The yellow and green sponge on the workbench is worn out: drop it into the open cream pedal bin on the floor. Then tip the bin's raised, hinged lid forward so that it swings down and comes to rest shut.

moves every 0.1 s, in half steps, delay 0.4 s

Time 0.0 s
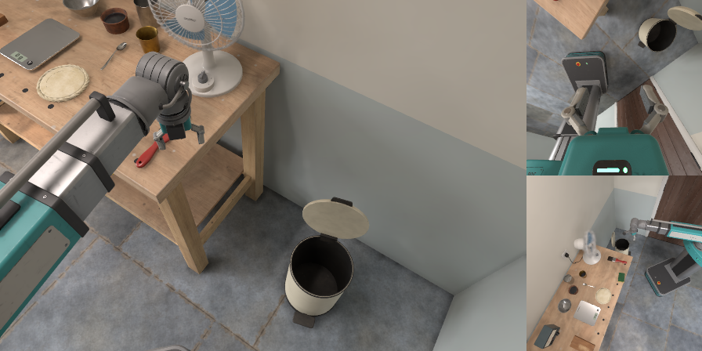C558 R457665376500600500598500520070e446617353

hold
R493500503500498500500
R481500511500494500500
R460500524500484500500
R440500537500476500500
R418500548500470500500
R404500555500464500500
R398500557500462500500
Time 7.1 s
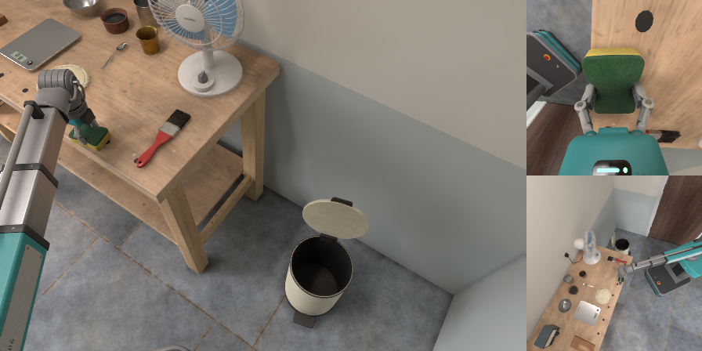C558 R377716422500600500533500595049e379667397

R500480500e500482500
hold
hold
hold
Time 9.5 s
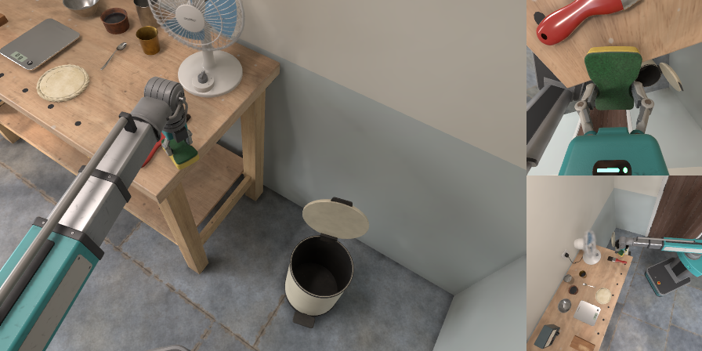C558 R452706402499600500582500557049e443657378

R615500470500528500500
R615500470500528500500
R615500470499528498500
R617500469499528498500
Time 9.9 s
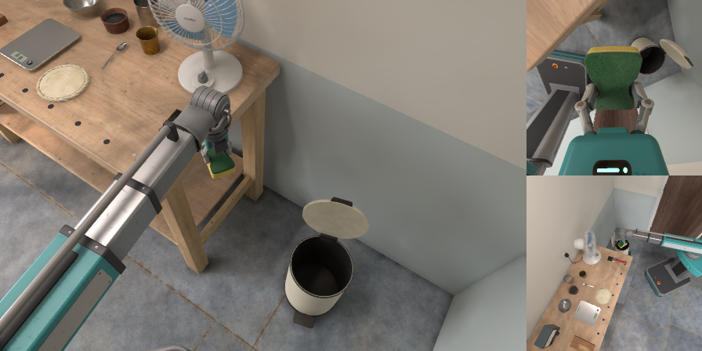C558 R478706395500600500593500538049e466657372

R617500467499530498500
R615500468499530498500
R615500470500528500500
R615500470500528500500
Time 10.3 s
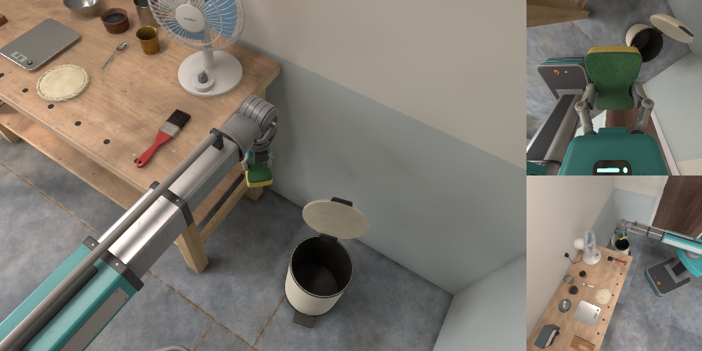C558 R504706388499600500599501517049e489657367

R617500469499528498500
R615500470499528498500
R607500471499526498500
R597500473500524500500
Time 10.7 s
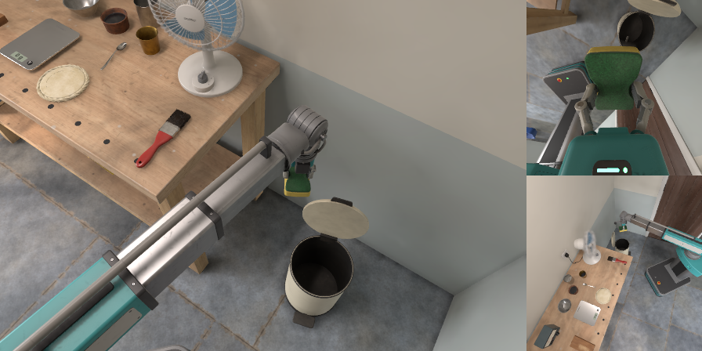C558 R530706380499600500600501494049e513657362

R574500479500518500500
R546500487499510498500
R522500495499506498500
R506500499
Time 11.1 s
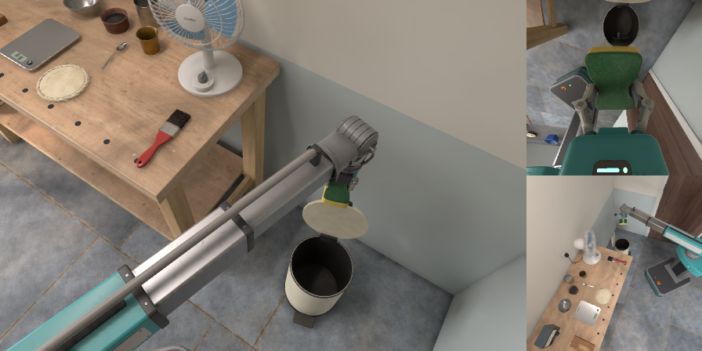C558 R554706374499600500597501474049e535657357

hold
hold
hold
R500502500
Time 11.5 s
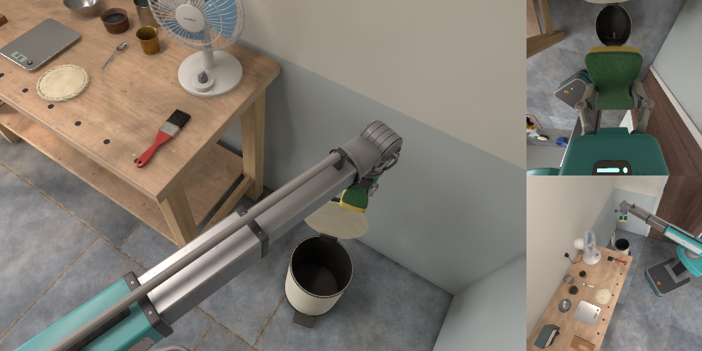C558 R561706372500600500595500469049e541657356

R500508500
R500514500e499514498
R500520500e499520498
R500526500e499526498
R500534500e499534498
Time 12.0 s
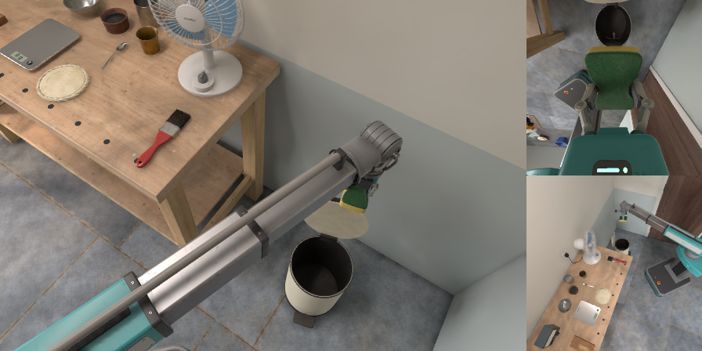C558 R561706372500600500595500469049e541658356

R500540500e499540498
R500544500e499542498
R500550500e499544498
R500554500e499542498
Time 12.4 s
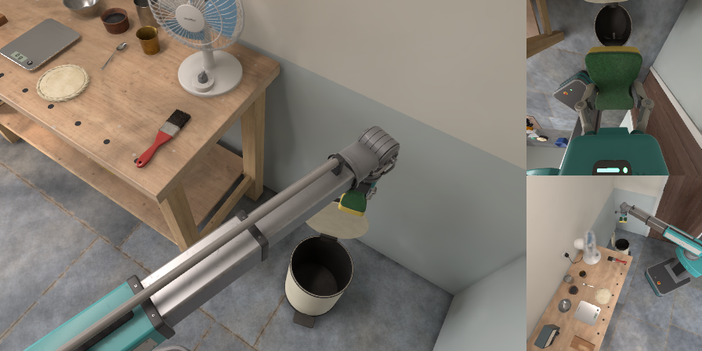C558 R561712372500600500595500469049e541663356

R500556500e499542498
R500556500e499542498
R500554500e499542498
R500556500e499542498
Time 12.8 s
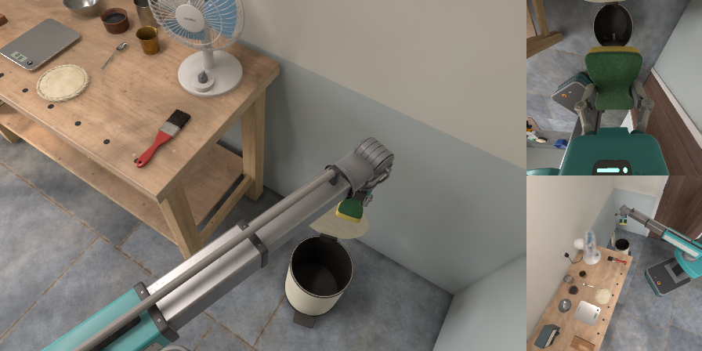C558 R561722372500600500595500469049e541673356

R500554500e499542498
R500554500e499542498
R500558500e499542498
R500558500e499542498
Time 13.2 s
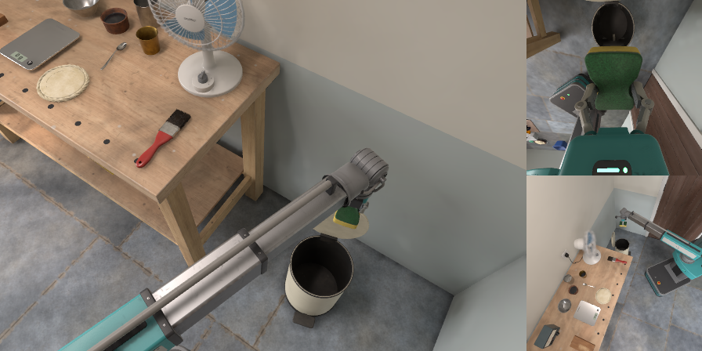C558 R561732372500600500595500469049e541683356

R498554501e499542498
R498556501e499542498
R500556500e499542498
R500556500e499542498
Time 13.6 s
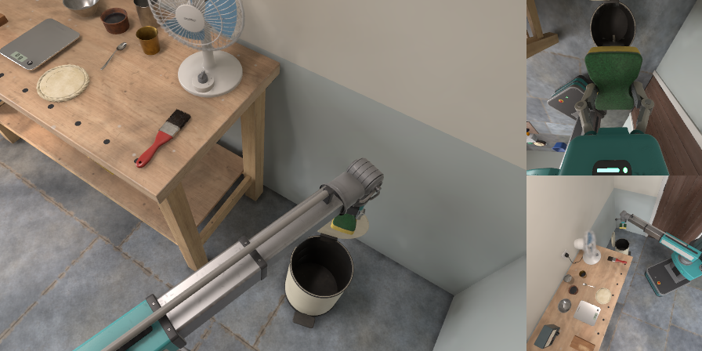C558 R561742372500600500595500469049e541693356

R500558500e499542498
R500554500e499542498
R500554500e499542498
R500556500e499542498
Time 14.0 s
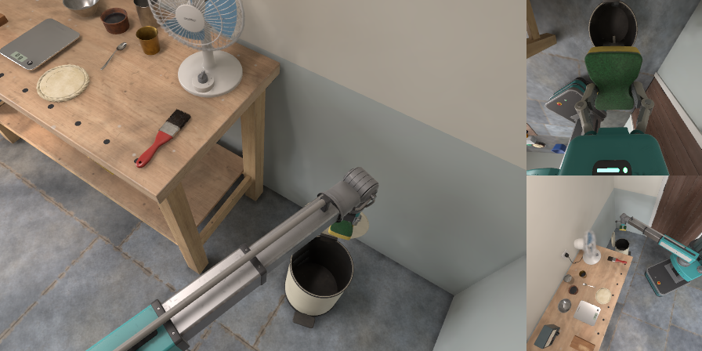C558 R561752372500600500595500469049e541703356

R500556500e499542498
R500556500e499544498
R500556500e499542498
R500556500e499542498
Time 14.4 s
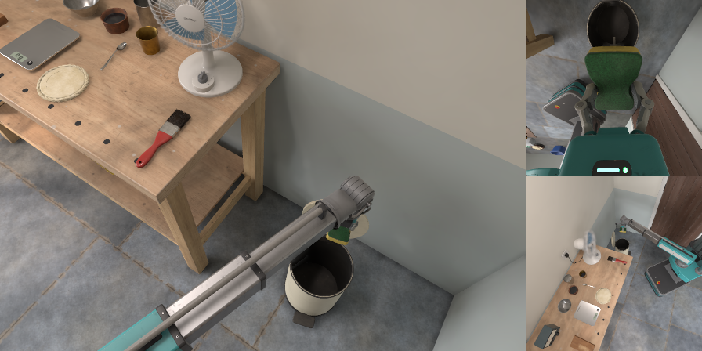C558 R561762372500600500595500469049e541713356

R500554500e499542498
R500556500e499542498
R500554500e499542498
R500554500e499542498
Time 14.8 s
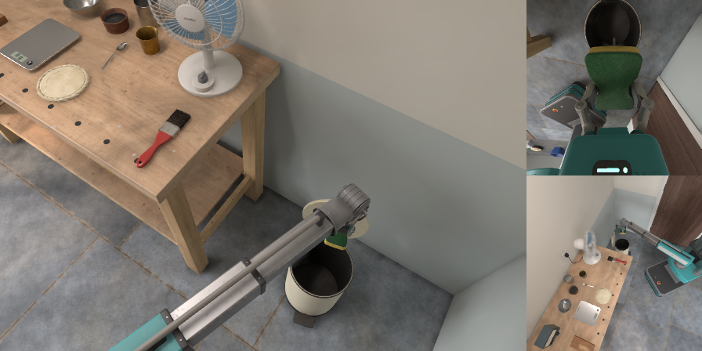C558 R561772372500600500595500469049e541723356

R500554500e499544498
R500556500e499542498
R500556500e499542498
R500556500e499542498
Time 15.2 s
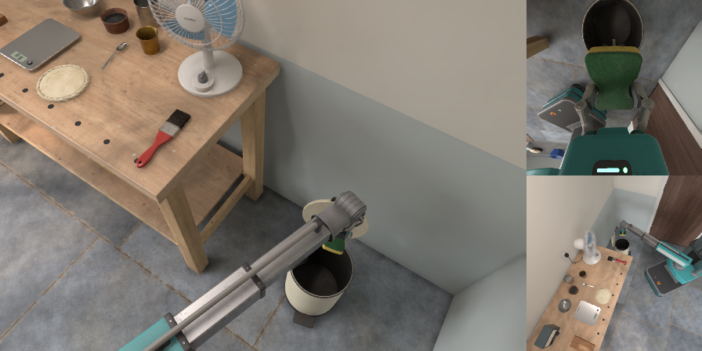C558 R561782372500600500595500469049e541733356

R500556500e499542498
R500554500e499542498
R500550500e499542498
R500544500e499542498
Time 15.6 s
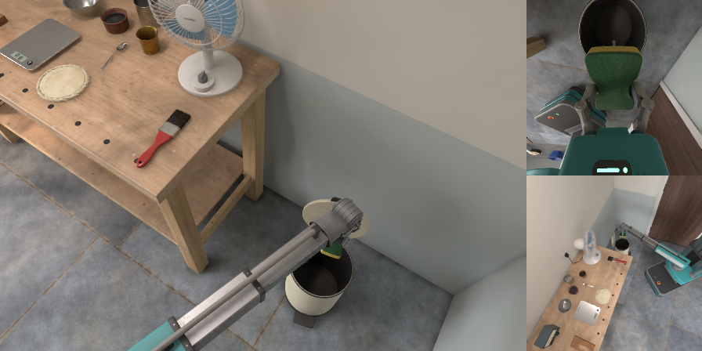C558 R561792372500600500595500469049e541743356

R500534500e499534498
R500522500e499522498
R500512500e499514498
R500508500e499508498
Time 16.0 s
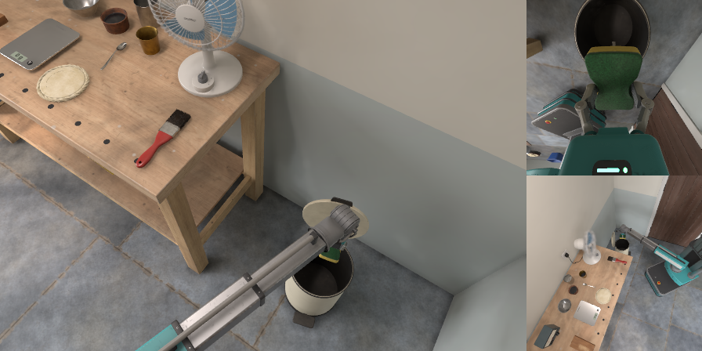C558 R561802372500600500595500469049e541753356

hold
hold
hold
R500502500
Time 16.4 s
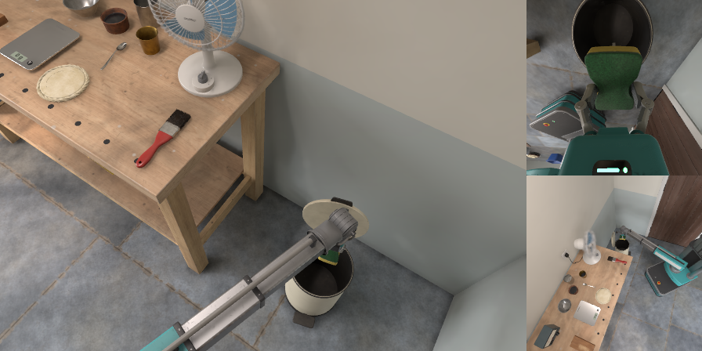C558 R561806372500600500595500469049e541757356

R500512500e499512498
R500526500e499528498
R500542500e499538498
R500552500e499544498
R500556500e499544498
R500554500e499544498
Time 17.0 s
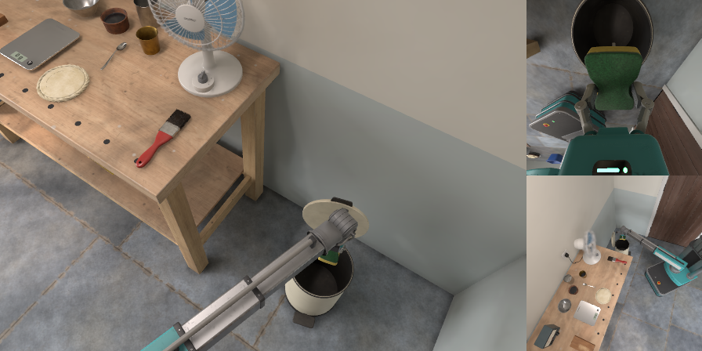C558 R561808372500600500595500469049e541760356

R500556500e499542498
R500556500e499542498
R500554500e499542498
R500556500e499542498
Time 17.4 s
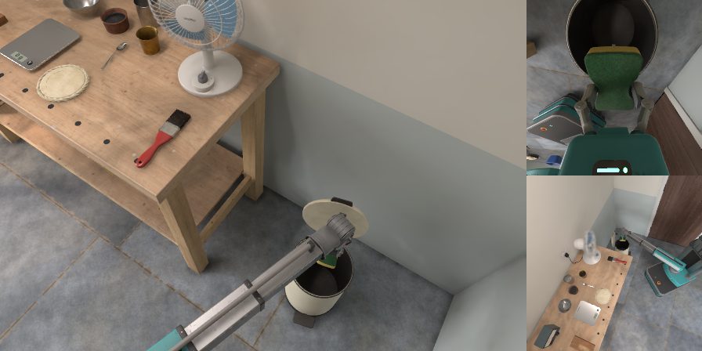C558 R561817372500600500595500469049e541770356

R500550500e499542498
R498538501e499538498
hold
R500502500
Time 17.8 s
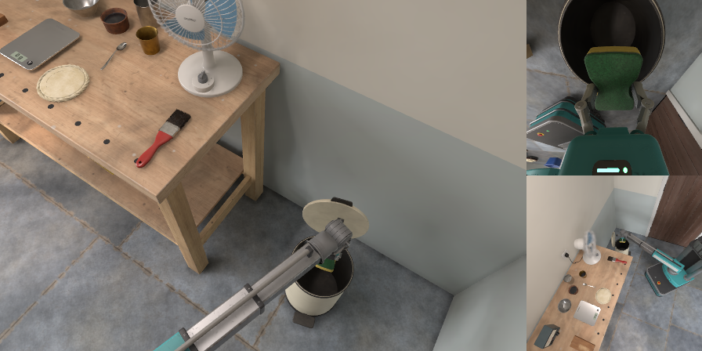C558 R561827372500600500595500469049e541780356

hold
hold
hold
R500500500500500500521
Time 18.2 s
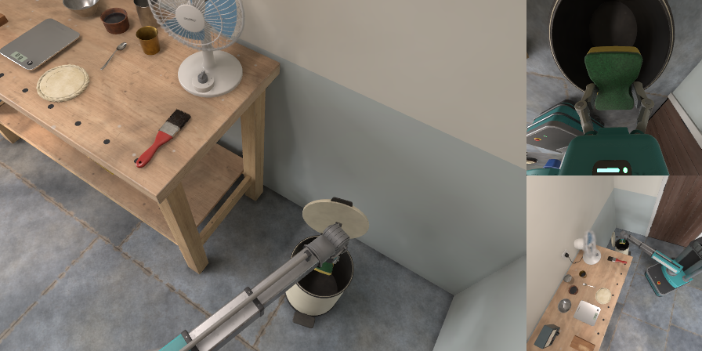C558 R561834372500600500595500469049e541785356

hold
hold
hold
hold
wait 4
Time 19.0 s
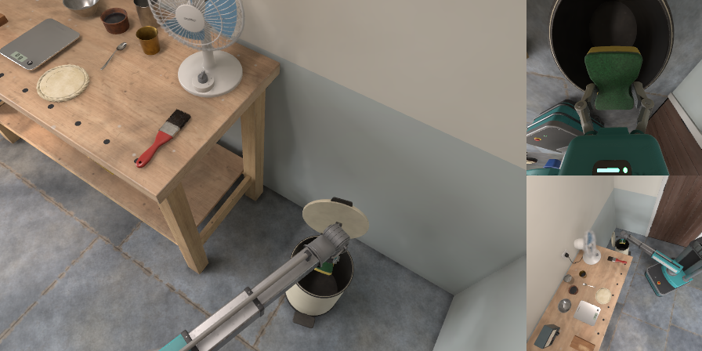C558 R561834372500600500595500469051e541785356

hold
hold
hold
hold
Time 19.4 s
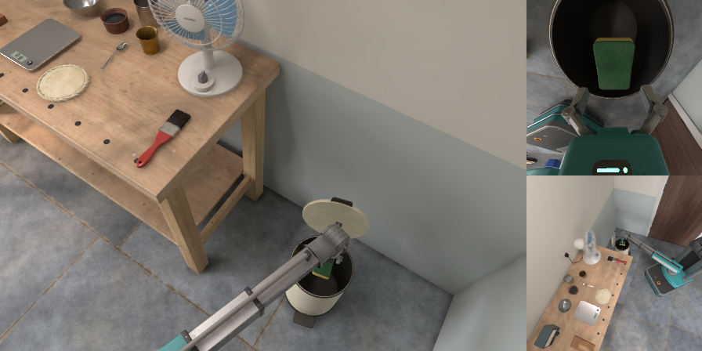C558 R561834372500600500595500469070e541785356

R503500501503506501500
R507500501504514505500
R514500503507526510500
R520498507510538513500
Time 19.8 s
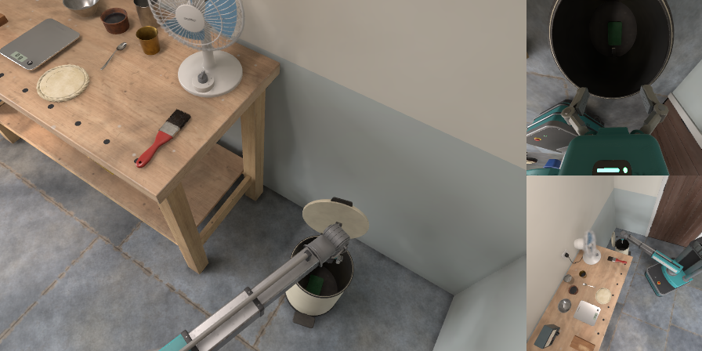C558 R561834372500600500595500469070e541785356

R525496509511550519500
R530494509510558524500
R534492507509562527500
R534490509508562529500
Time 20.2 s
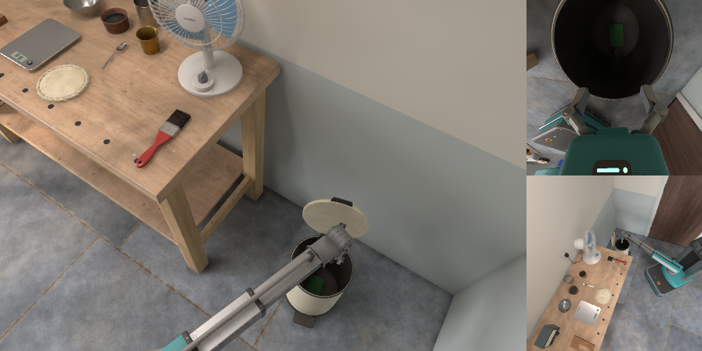C558 R563834372495600504589506455070e546785355

R535488511505560531500
R537486510501558532500
R537482510500556535500
R542480510499556538500
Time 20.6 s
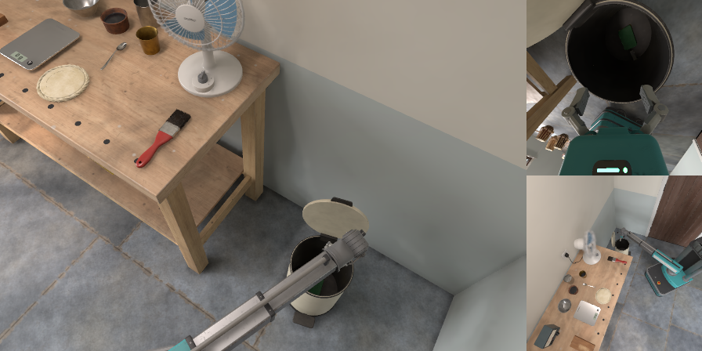C558 R570832374481597517558525422070e560785351

R544478511497556538500
R548476514494554542500
R549474514492552543500
R550472515490550543500
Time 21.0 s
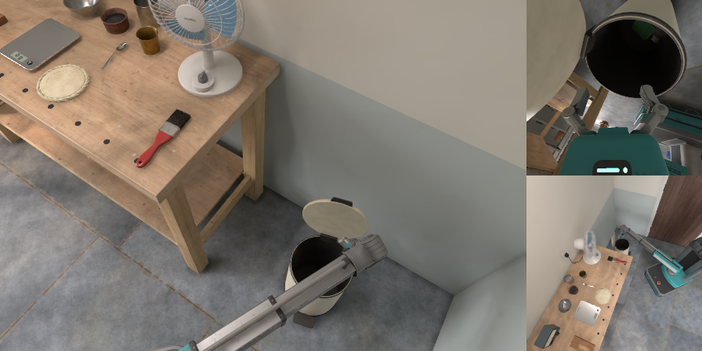C558 R578829377467590529511534407070e575785348

R545470520489546544500
R546472521489544544500
R542476532489534535500
R533484540493520525500
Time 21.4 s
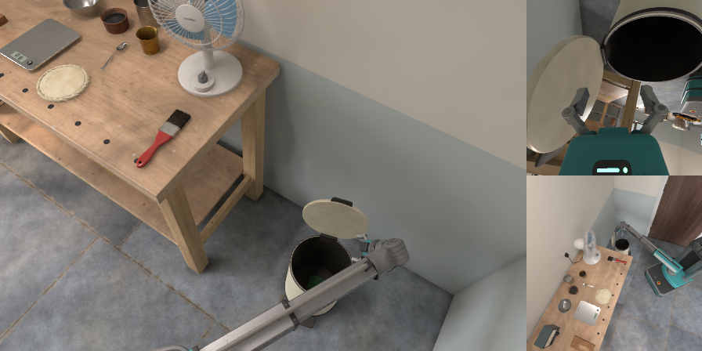C558 R589823380455579541463525411070e591785347

R515490550497510512500
R496498552
R474500542
R460500524
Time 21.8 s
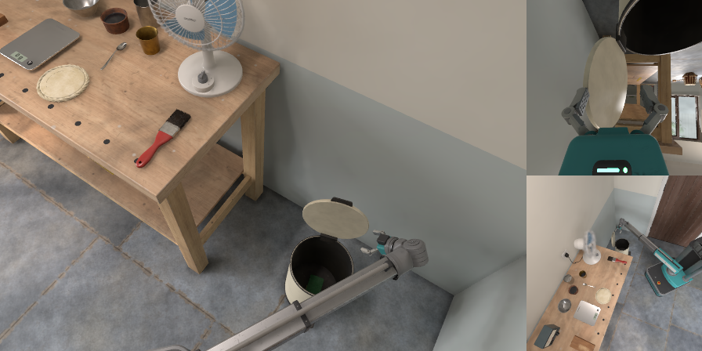C558 R598818386446568549435503424070e604785350

R456500504
R462500484
R473500462
R478500449
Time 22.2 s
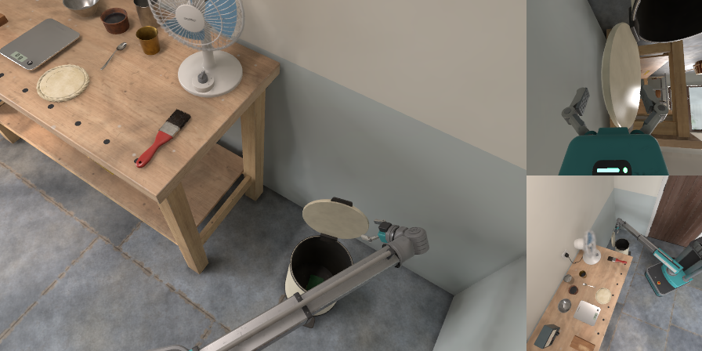C558 R596817395445567550432500426070e600785358

R480500443
R482500443
R486500452
R491500469
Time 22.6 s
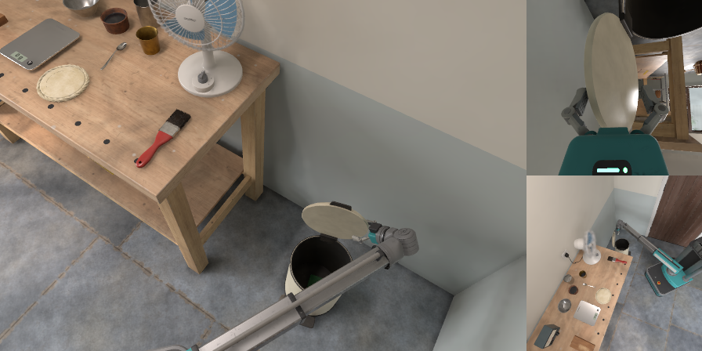C558 R589817390446567551432500427070e593785351

R496500485
hold
hold
hold
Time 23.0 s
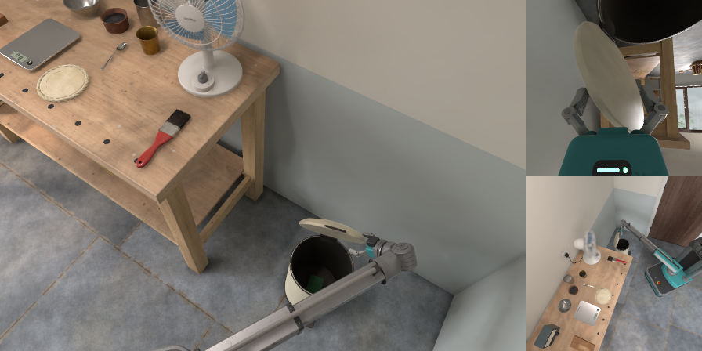C558 R585817379445567550432500426070e590785342

hold
hold
hold
R509500492
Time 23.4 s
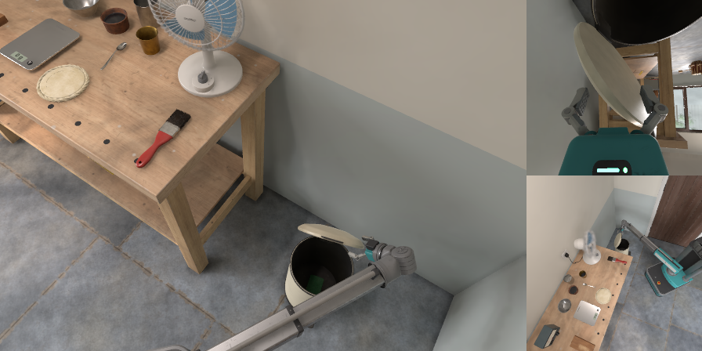C558 R585817378445567550432500426070e589785341

R524500481
R542500462
R557500445
R564500437
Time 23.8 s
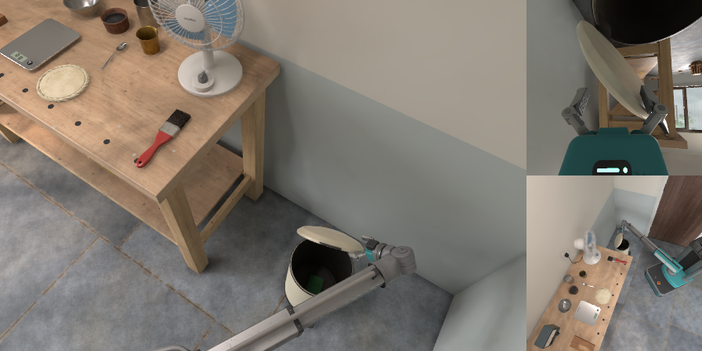C558 R586817377445567550433500426070e590785341

R562500441
R546500454
R528500473
R512500488
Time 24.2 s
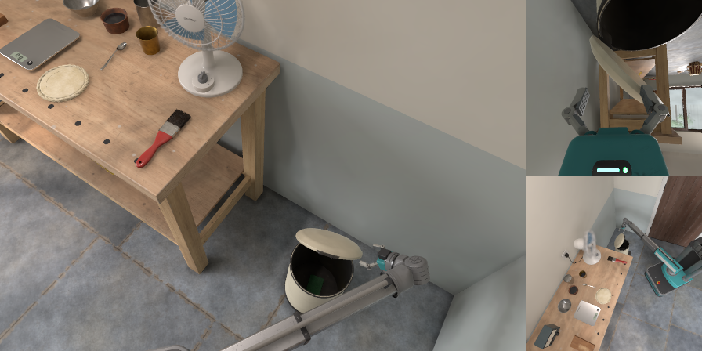C558 R597817366445567550432500426070e601785331

hold
hold
hold
hold
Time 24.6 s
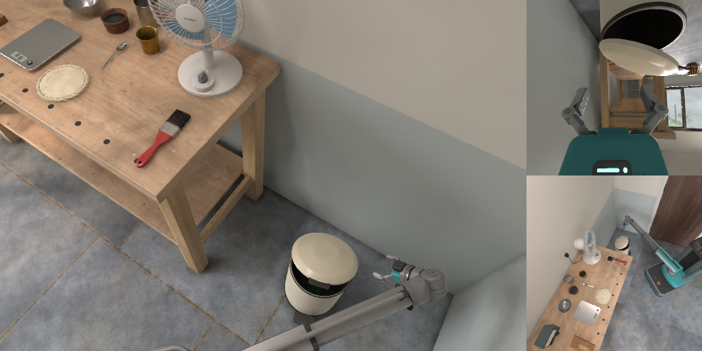C558 R604817359445567550432500426070e608785325

hold
hold
hold
hold
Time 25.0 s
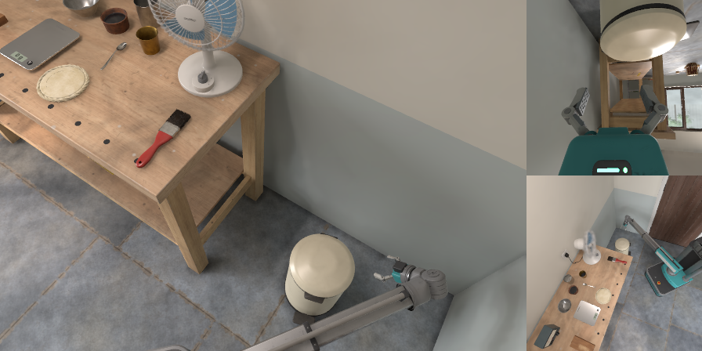C558 R604817359445567550433500426070e608785325

hold
hold
hold
hold
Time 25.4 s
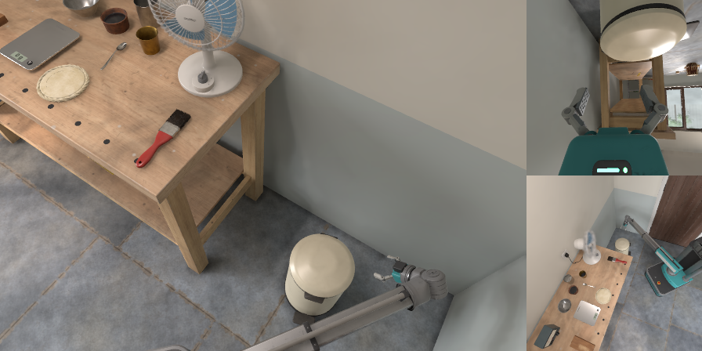C558 R604817359445567550433500426070e608785325

hold
hold
hold
hold
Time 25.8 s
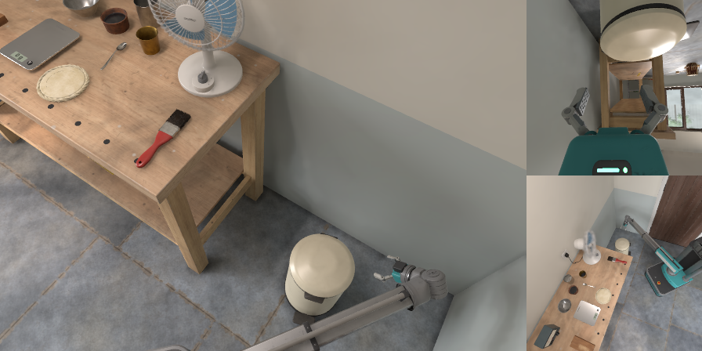C558 R604817359445567550433500426070e608785325

done
